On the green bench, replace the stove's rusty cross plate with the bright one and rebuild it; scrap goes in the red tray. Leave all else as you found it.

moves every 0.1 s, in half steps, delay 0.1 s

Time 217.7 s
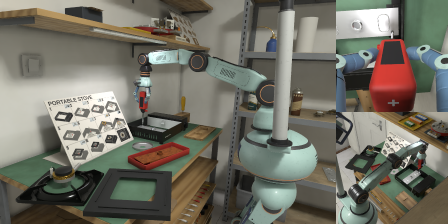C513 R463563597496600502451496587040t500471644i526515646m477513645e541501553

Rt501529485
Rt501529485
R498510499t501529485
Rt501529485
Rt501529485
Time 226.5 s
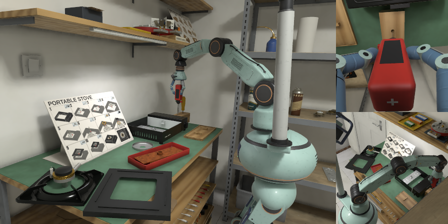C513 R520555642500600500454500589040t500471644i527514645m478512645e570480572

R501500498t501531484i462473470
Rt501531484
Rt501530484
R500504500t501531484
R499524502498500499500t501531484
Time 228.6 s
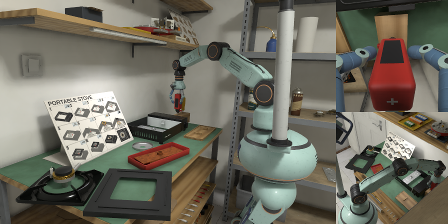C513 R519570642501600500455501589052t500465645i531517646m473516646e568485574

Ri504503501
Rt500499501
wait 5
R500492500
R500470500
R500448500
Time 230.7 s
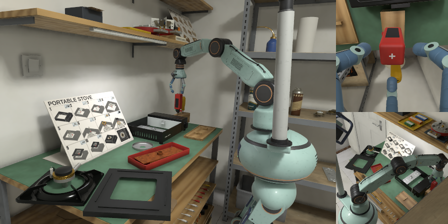C513 R520551642501600500451501587070t500457647i537522647m463521647e571479572

R540498479501440503500t500477500i523513500m477513500
R545500476501434503500t500486499i514508499
R545502476501434503500
R543504476502434501500
R543510476502434501500t500499500
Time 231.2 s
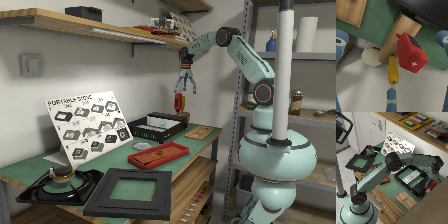C513 R531550636498600502413497548132t500426647i565537647m435537647e579466564

R543514476502432501500
R543518476503434499500
R545522476503434499500
R543530476504434501500
R537552480504442501500
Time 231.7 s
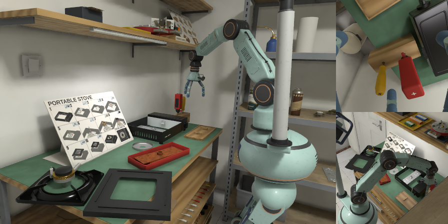C513 R543554629496600503401496487134t500425647i565537647m435537647e586458558

R532572482503452499500
R521570489503466499500
R514556492502478501500
R508530496500490500500
hold
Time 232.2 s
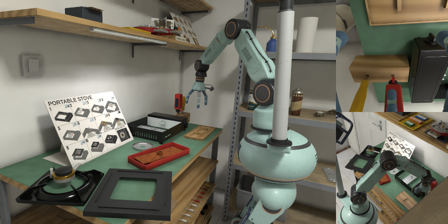C513 R550570625494600503414496450134t500425647i565537647m435537647e587458559

hold
hold
hold
R489528502500504500500
R478554502500506500500
R472556507500506500500
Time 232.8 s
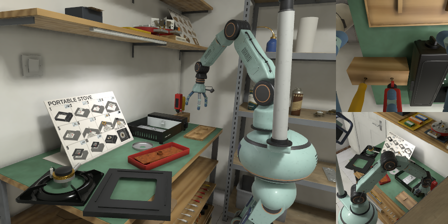C513 R550573625494600503414496450134t500425647i565537647m435537647e586459561

R472540511
R477522511502502501500
R481508510
R484502509
R489502507
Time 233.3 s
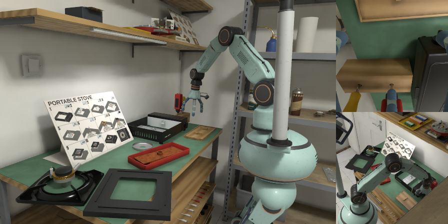C513 R543583627494600504412497452133t500425647i565537647m435537647e581466566

R506502496m498502499
R525496486
R528476483
R523456485
R516454491
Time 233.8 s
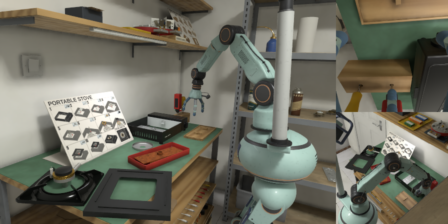C513 R545581626494600504412496452134t500425647i565537647m435537647e583463564

R513464494
R508480496
R503492499
hold
hold
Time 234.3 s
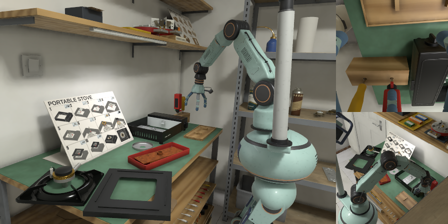C513 R548573624494600504412497452134t500425647i565537647m435538647e586459560

hold
R492526504500502500500
R485548507
R479550511
R478536513
R481520510
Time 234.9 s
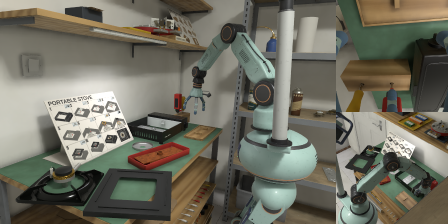C513 R546580626494600504412497453134t500425647i565537647m435538647e583463564

R485506507
R486504508
R486504510
R486504508
R488504508
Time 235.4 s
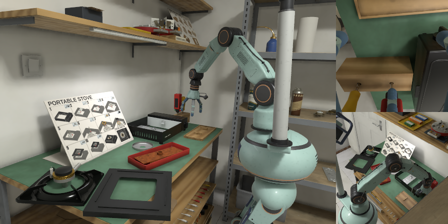C513 R541583628494600504412496453133t500425647i565537647m436537647e579468567

R494502504
R497502501
Rm497501499
hold
hold
R514500492m496502499
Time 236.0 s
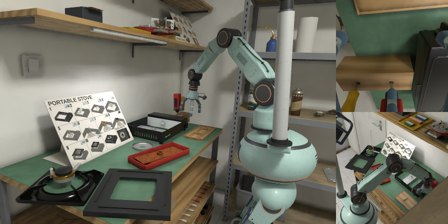C513 R540584629494600504412496453133t500425647i565537647m437537647e579468567

R530494481
R536472479
R531452480m501500500
R523448485
R517454489
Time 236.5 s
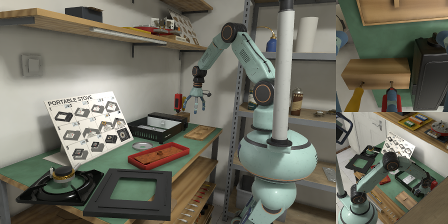C513 R547577625494600505412496453135t500425647i565537647m434538646e584462562

R510474495
R503492499
hold
hold
hold
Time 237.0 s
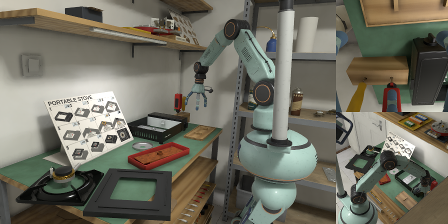C513 R548572624494600504412497453134t500425647i565537647m435538646e586458559

R478504473498504499500t500504500i496498500m504498500
R454510445498508499500t500508502i489494503m511493503
R437512423498510499500t500503500i497498500m503498500
R431512415498512499500t500509501i488493502m512493502
R428514412498512499500t500498499i503502499m497502499
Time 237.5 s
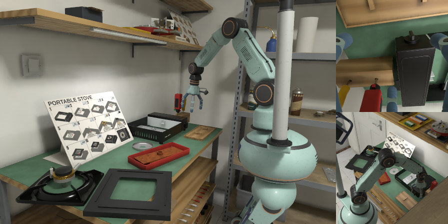C513 R538574611495600503409497459120t500431648i559534648m441534648e582457555

R425516410498512499500t500506501i491495501m509495501
R426514411498512499500t500495499i506504498m494504498
R427514409498510499500i505503498
R427514409498510499500
R426514411498512499500
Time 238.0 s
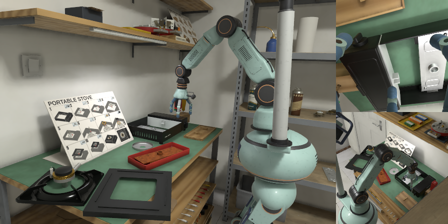C513 R518578587497600503405498469122t500430647i559534647m441535647e573457545

R425516410497512501500
R425514410497512501500m499500500
R426514411498512499500
R428514412498512499500
R425516410497512501500
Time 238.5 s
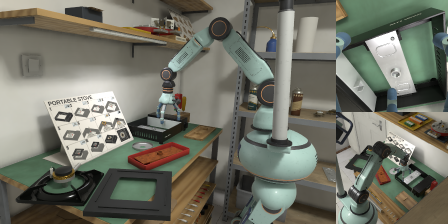C513 R497582562499600502402499481126t500429647i561535646m439536646e561462536

R426514411497510501500
R428514412498510499500
R428516412498512499500
R430524414497512501500
R438536426497510501500
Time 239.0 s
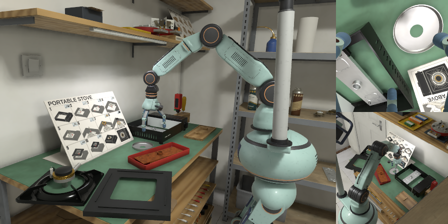C513 R475587535500600501400500493126t500429647i561535646m438536646e546474524

R462550454
R487556484
R498538499
hold
hold
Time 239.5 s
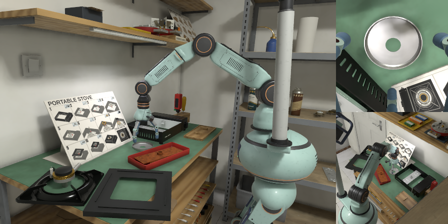C513 R470597529500600500400500495126t500429647i561535646m438536646e540482521

hold
hold
R499526497
R500550496
R500554496
R499544497
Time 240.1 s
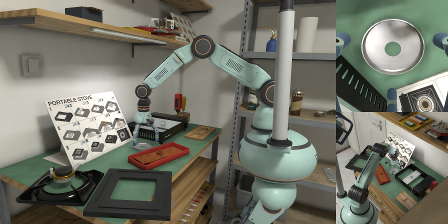C513 R470604529500600500400500495126t500429647i561535646m438536646e537487521

R500524500
hold
hold
R500500500
Rt500506500i495497500m505497500
hold
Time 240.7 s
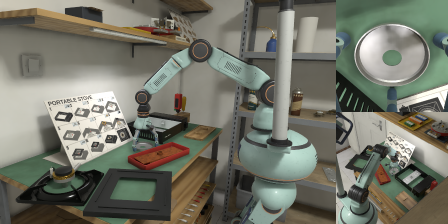C513 R470608528500600500400500495126t500429647i561535646m438536646e536488521

Rm505497500
Ri495497500m505497500
Rt500501500i495497500m505497500
Rt500502500i495497500m505497500
Rt500503500i495497500m505497500
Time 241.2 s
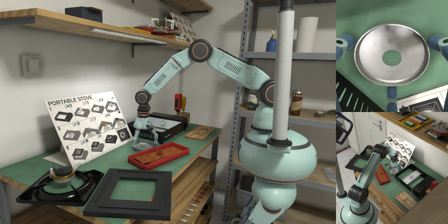C513 R470608528500600500400500495110t500435647i554531646m446531646e536489521

Rt500504500i495497500m505497500
Rt500499500i498499500m502499500
Rt500506501i490494501m510494501
Rt500514501i481489500m519489500
Rt500520500i476486498m525486498
R500496500m524487498
R500476500
R500454500
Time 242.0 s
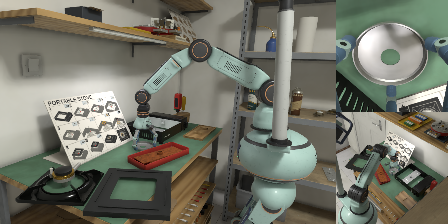C513 R470608528500600500400500495102t500437647i550529647m450528647e536488521

R500444500
R500446500
R500468500
R500490500
R500500500
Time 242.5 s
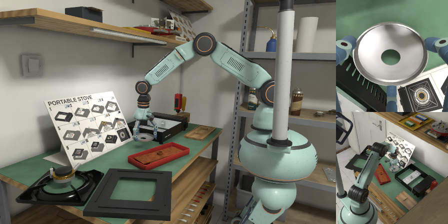C513 R470596528499600500400499495102t500438647i550529647m450528647e540481521

hold
hold
R500466504500502500500
R503438516500504500500
R510452553500516500500
R517484592501526498500
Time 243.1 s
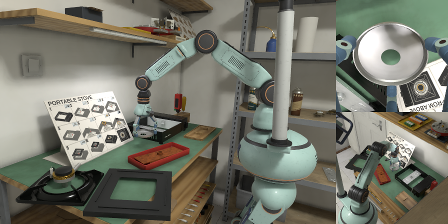C513 R470589530499600500400499496102t500438647i550529647m450528647e543478521

R520498612501532498500
R520500612500532500500
R520500612500532500500
R520504612500532500500
R520514608502532501500
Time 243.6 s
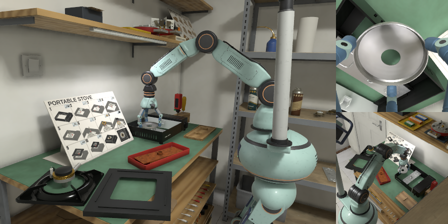C513 R476587558500600500403500524102t500438647i550529647m450528647e546478535

R517524598502528501500
R513536573502520501500
R507538543502512501500
R503524520503506499500
R502508507
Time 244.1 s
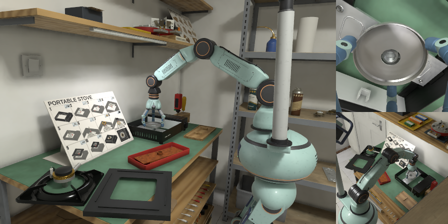C513 R480594580500600500411500545102t500438647i550529647m450528647e546485547

R500500500
hold
hold
R499502502499502502500
R500506504
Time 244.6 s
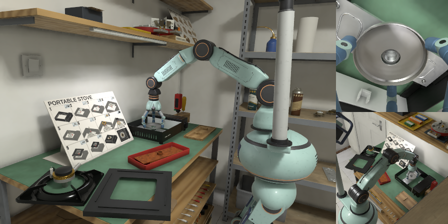C513 R480595581500600501411500546102t500438647i550529647m450528647e545486547

R500512504500502500500
R499516502
R499520502
R500520500
R500512500
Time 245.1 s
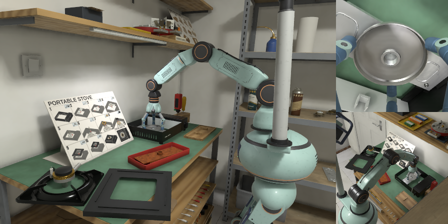C513 R480600582500600501412500547102t500438647i550529647m450528647e545488548

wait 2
Rt500509501i488493500m512494500
Rt500499500i500500501m500500501
Rt500498500i502501500m498501500
Rt500496500i503502500m497502500
Rt500495500i506503500m494504500
Rt500497500i505503500
Rt500500499
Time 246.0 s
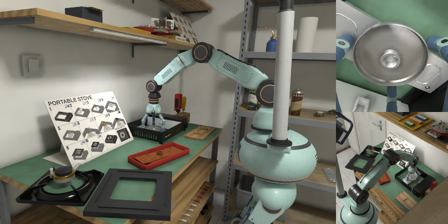C513 R480601582500600501412500547111t500433647i554531647m446531647e544489548

hold
Rt500502500
hold
R500490500
R500474500
R500470500
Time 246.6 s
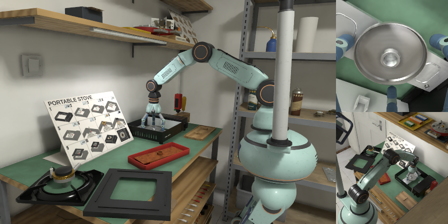C513 R480598582500600501412500547116t500434647i557533647m443533647e545487548

hold
hold
hold
R494476483500496500500t500511500i490495500m509495500
R487454461500488500500t500512500
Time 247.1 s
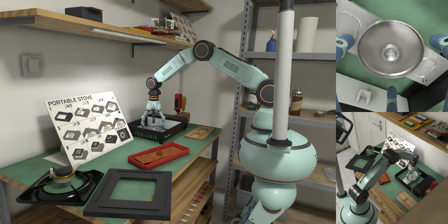C513 R480596582500600501412500547116t500434647i557533647m443533647e545486548

R476454433500480500500i490495500m509495500
R467470411498474499500t500505500i496498500m503498500
R462482401498470499500i498498500m503498500
R461492398500468500500t500496500i495497500m505497500
R462496401500470500500t500498500i499499500m502499500
